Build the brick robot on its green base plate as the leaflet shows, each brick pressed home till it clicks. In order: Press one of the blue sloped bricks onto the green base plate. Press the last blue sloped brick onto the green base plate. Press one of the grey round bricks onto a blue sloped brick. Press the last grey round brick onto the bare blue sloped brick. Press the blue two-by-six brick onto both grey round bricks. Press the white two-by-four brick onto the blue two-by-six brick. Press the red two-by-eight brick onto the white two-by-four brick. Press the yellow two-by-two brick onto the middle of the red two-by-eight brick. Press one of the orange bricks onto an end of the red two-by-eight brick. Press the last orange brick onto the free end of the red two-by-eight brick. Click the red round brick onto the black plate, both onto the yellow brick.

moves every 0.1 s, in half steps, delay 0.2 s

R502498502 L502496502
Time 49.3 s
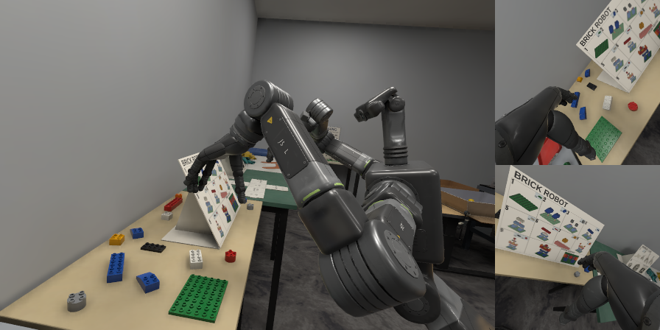C510 R537535479500600500413500549096t515488623i521606624m504606625r487607622l472604602e587513536 L488542382500600500587500451096t515512623i521394624m504394625r487393622l472396602e544544322

hold
Li501500500r500511501l500502501
Li502500500m501500500r500542494l502524507
R504498499 Li502500500m502500500r502563467l506554496
Lr503549448l507560468
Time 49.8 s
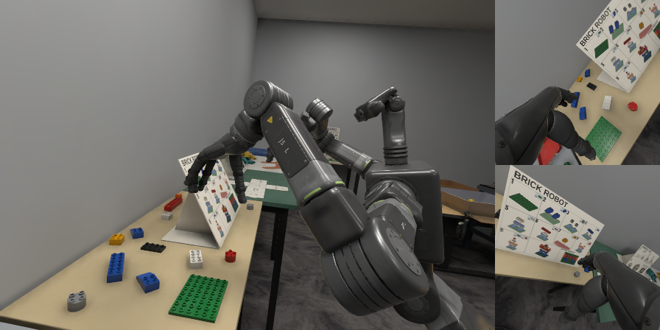C510 R537535479500600500413500549096t515488623i521606624m504606625r487607622l472604602e587513536 L488542382500600500587500451096t515512623i522395624m504394625r487402622l472398604e544543322

Lr502521458l505536455
Ll501510466
Ll500499485
Lr500500498
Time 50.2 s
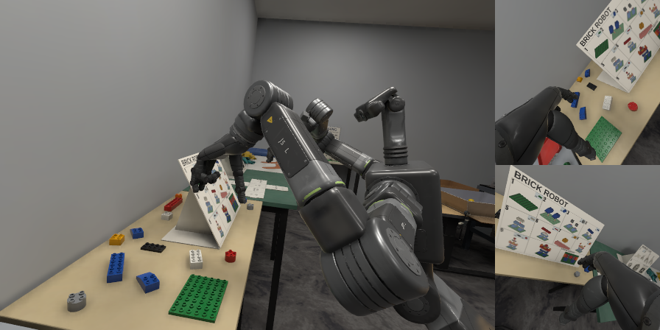C510 R537535479500600500413500549096t515488623i521606624m504606625r487607622l472604602e587513536 L488542382500600500587500451096t515512623i523394624m506394625r490461572l479462569e544543322

R504492501 L504492499r500500498l500499497
R506480499500500502500e510476497 L506480499500500502500r500500498e506484497
R506466499e520456495 L506466499r500500498e522450487
R508452499e525440494 L506452499l501500500e547402475
